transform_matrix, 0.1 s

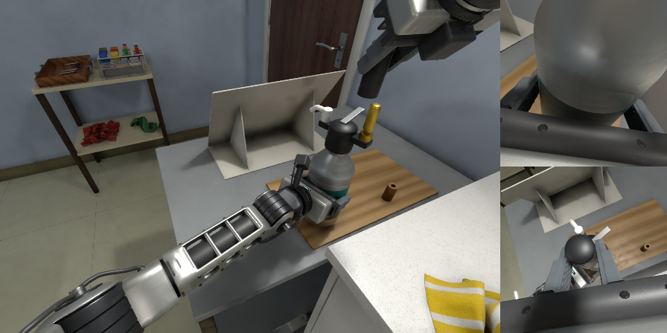R 425 -296 1201, 67 -4 -74, -6 -100 1, 30. L 470 -307 898, 43 -84 -34, -89 -46 0, 93. Base. Head -15 40. Camera 122 -22 1309, 74 -20 -64, -26 -97 0
right matrix: 0.737 -0.061 0.674 0.425 -0.041 -0.998 -0.045 -0.296 0.675 0.005 -0.738 1.201; gripper: 0.030
left matrix: 0.154 -0.890 0.429 0.470 -0.302 -0.455 -0.837 -0.307 0.941 0.000 -0.339 0.898; gripper: 0.093
base: 0.000 0.000 0.000
head: -0.263 0.698

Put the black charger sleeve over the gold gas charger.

right matrix: 0.742 -0.057 0.668 0.411 -0.041 -0.998 -0.039 -0.277 0.669 0.002 -0.743 1.192; gripper: 0.000
left matrix: 0.153 -0.890 0.429 0.470 -0.304 -0.456 -0.837 -0.307 0.940 -0.002 -0.340 0.898; gripper: 0.083
